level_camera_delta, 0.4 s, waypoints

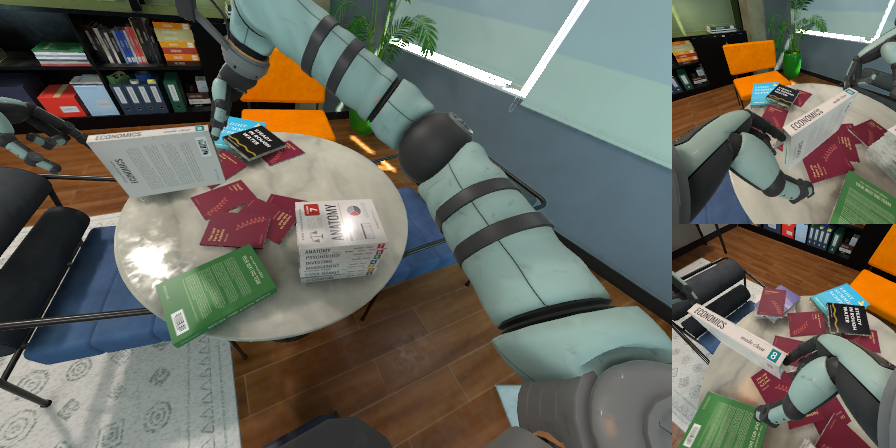R -184 217 381, -26 78 -58, -43 44 79, 41, tips 13 3 104, 12 76 105, 5 37 63. L -364 229 304, 67 74 -5, 8 -15 -99, 41, tips 13 -3 104, 13 -76 106, 5 -37 62. Base. Head -25 34. Camera 1242, 8 74 66, 99 -11 0

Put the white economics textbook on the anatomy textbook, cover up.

R496500496500497502498t500500500i505499501m500500500 L504500500501502499501t501500500i505496499m500501501 B494502470 E501500
